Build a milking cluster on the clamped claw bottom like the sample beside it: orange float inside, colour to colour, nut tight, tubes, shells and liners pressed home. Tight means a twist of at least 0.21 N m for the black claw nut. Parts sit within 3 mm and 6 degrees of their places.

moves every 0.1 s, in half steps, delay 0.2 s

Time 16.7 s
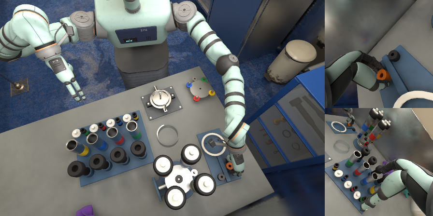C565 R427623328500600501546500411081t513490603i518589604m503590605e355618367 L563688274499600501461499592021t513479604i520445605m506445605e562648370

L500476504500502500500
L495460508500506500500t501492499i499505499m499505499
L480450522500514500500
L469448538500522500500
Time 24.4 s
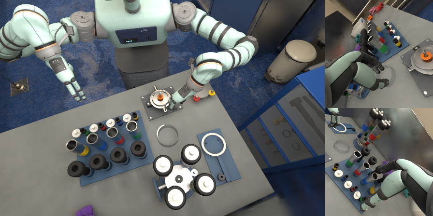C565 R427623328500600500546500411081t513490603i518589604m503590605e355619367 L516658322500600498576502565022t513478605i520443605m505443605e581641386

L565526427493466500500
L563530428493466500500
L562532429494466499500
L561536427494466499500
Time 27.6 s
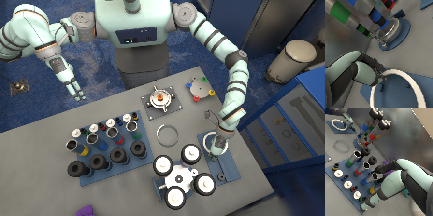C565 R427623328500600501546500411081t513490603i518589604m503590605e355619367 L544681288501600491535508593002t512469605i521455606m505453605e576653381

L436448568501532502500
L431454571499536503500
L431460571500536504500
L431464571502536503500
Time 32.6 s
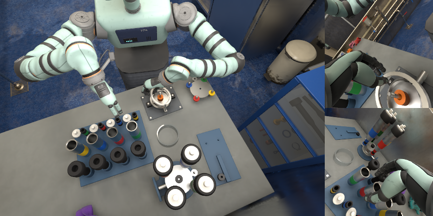C565 R460640315500600501549501413042t513507604i520561606m505563605e382628348 L484666350489599499598511515017t513476605i521447606m505446605e573652379

R589548469t500511500m500496500 L583452501501478497500
R586548468499498498500t500503499i500496499m500497499 L594460500502474496500t500499500
R584552469499498498500t501517496i499490497m499489497 L599466497502472496500
R582554468497496499500t500503500i501500500m500499500 L601468496502472496500
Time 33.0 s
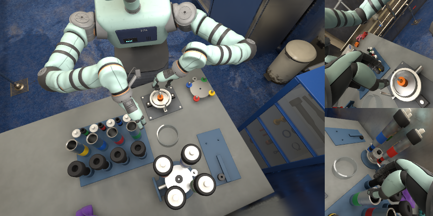C565 R479652307500600501550501414024t513519604i520556605m505556605e400635343 L501655349491600498595509531024t512479605i520443606m506443605e584642390

R580556467t501510498i500496499m500496499 L601472496504472495500
R577558469499498498500t499496501i501505501m501505501 L599476497503470493500
R570564473499498498500t499497501m500503501 L601478496501470494500
R559566478 L601478496501470494500
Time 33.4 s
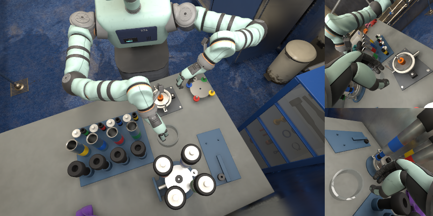C565 R500666299499600501552502415014t513527603i520553605m505553604e418641344 L527649348495600498584505554023t512479604i520443606m506443605e593634409

R537558484496498498500 L601478496501472494500
R515546493 L599480497501472494500
R502524499 L599482497501474494500
L595484498502476496500
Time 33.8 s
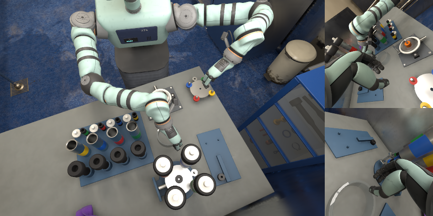C565 R507679296499600500553500416019t512523604i520555605m505555605e427647346 L550645347498600499571502571023t512479604i520443606m506443605e595624425

L577488499502480496500
L555492501500488496500
R497498502 L529496501501494497500
hold
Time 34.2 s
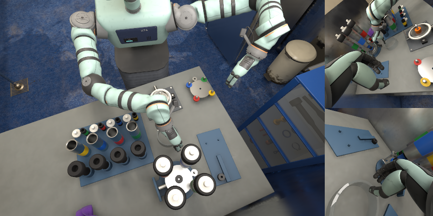C565 R507679296500600500553500415020t512523604i520556605m505555605e427648346 L566643346500600500561501579023t512479604i520443606m506443605e594617433

hold
hold
hold
L499496506
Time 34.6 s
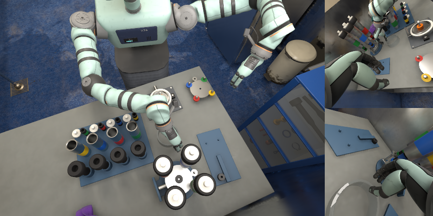C565 R507679296500600500553500415020t512523604i520556605m505555605e427648346 L566643346500600500561500579023t512479604i520443606m506443605e594617433

hold
R497496502
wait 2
R498510504t500502500i500498500m500497500
R496524505t500505500i500496500m500495500
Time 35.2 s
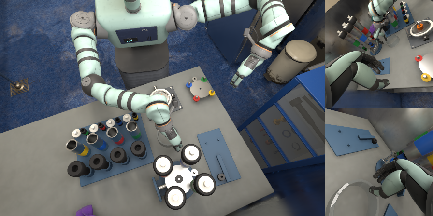C565 R507679296500600500553500415020t512523604i520556605m505555605e427648346 L566643346500600500561500579023t512479604i520443606m506443605e594617433

R496528505502500499500m500495500
R498524504t500504500i500496500m500495500
R498512504t500504500i500496500m500495500
Rt500504500i500496500m500495500
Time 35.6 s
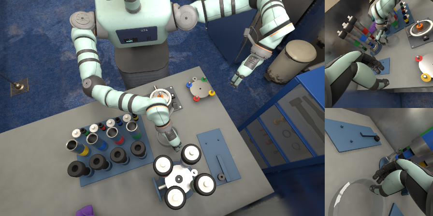C565 R507685296500600501553500415010t513528604i520552605m505550605e427651347 L566643346500600500561500579023t512479604i520443606m506443605e594617433

Rt500504500i500495500m500495500
Rt500504500i500495500m500495500
Rt500499500i500495500m500500499
Rt500502499i499498500m500498499
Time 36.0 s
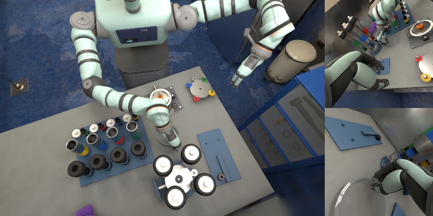C565 R507685297500600500553500415003t513531605i521546605m505545606e426652347 L566643346500600500561500579023t512479604i520443606m506443605e594617433

R498498501t501515495i498495498m499493496
Rt503527488i497490495m499487493
Rt505533482i497486493m499484491
R497492502
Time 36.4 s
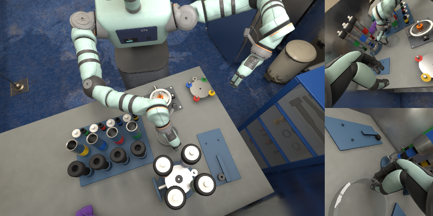C565 R507686296500600501553500415000t512533604i520545605m504544605e427652347 L566643346500600500561500579023t512479604i520443606m506443605e594617433

R497478502500498500500i497485493
R498458504t504530483i499484492
R495434515500494500500i498483491m500487492
R495418529500490500500t502531483i495485492
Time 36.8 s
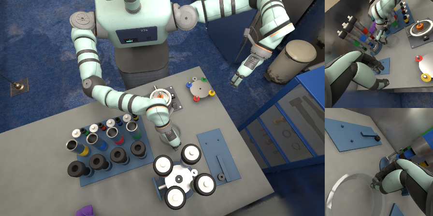C565 R507680297500600501555500416000t514533604i522544605m504543605e427650346 L566643346500600500561500579023t512479604i520443606m506443605e594617433

R492416547500486500500
R490420563500484500500
R487430578500482500500
R487440588500482500500
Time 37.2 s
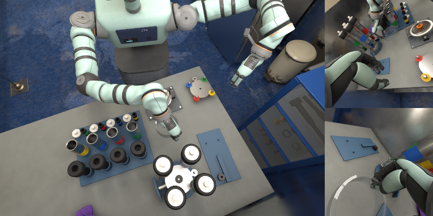C565 R505665306500600500562500422000t513533604i520545605m504543605e422643345 L566643346500600500561500579023t512479604i520443606m506443605e594617433

R486452596501484502500
R487464600503484501500
R487478600503482501500
R485494597503484501500
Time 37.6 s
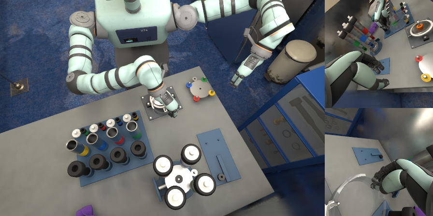C565 R503654326500600499572499430000t513533604i520545605m504543605e416638344 L566643346500600500561500579023t512479604i520443606m506443605e594617433

R487512578503488501500
R491528557503490501500
R494548532
R497562514501496502500t502531483
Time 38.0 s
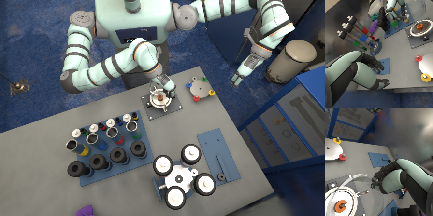C565 R500658343500600500578500438000t513533604i520545605m504543605e413638343 L566643346500600500561500579023t512479604i520443606m506443605e594617433

R499558506
R498544504
R498522504
R498504504
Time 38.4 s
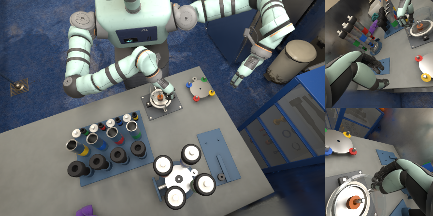C565 R500670344500600500579500439000t513533604i520545605m504543605e412646343 L566643346500600500561500579023t512479604i520443606m506443605e594617433

hold
hold
hold
hold
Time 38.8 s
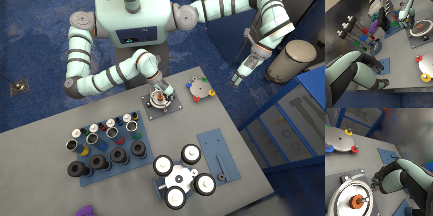C565 R500671344500600500579500439000t513533604i520545605m504543605e411647343 L566643346500600500561500579023t512479604i520443606m506443605e594617433

R494500499495500492500
R491504496489500486500
R492508498491500489500t501531483
R496510500
R502506499
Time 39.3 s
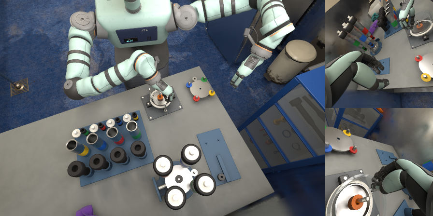C565 R500672343506600495579492439000t513533604i520545605m504543605e408652344 L566643346500600500561500579023t512479604i520443606m506443605e594617433

R505500497
R503504498
R502510499
R501510497
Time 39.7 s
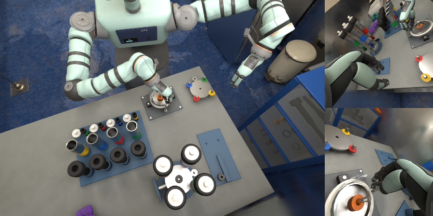C565 R500674342507600495579491439000t512533604i520544605m504543605e409653344 L566643346500600500561500579023t512479604i520443606m506443605e594617433

R499508498
R498504501
hold
hold
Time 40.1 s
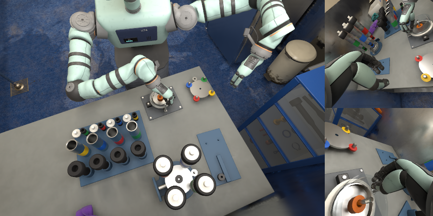C565 R501676342507600495579491439000t512533604i520545605m504544606e409655344 L566643346500600500561500579023t512479604i520443606m506443605e594617433

R498486501
R498476501e504494500
R497470502e506492499
R498472504e503488498
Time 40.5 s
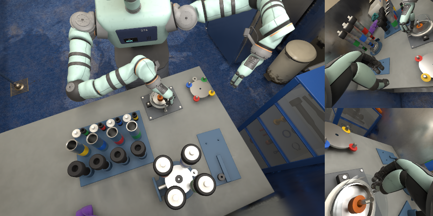C565 R501675342507600495579492439000t512533604i520545605m504544606e409654344 L566643346500600500561500579023t512479604i520443606m506443605e594617433

R499482503
R498490501
hold
hold
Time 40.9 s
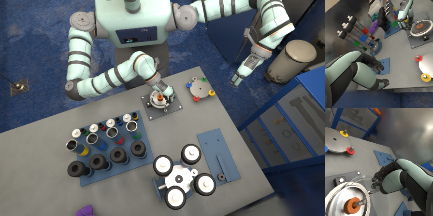C565 R501671342507600495579491439000t512533604i520544605m504544606e410652344 L566643346500600500561500579023t512479604i520443606m506443605e594617433

hold
hold
R498498501
hold
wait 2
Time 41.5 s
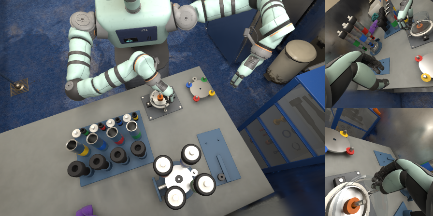C565 R501671342507600495579491439000t512533604i520544605m504544606e410652344 L566643346500600500561500579023t512479604i520443606m506443605e594617433

R495498508496500498500
R494498513492500495500
R492500514492500495500
R492502514492500495500
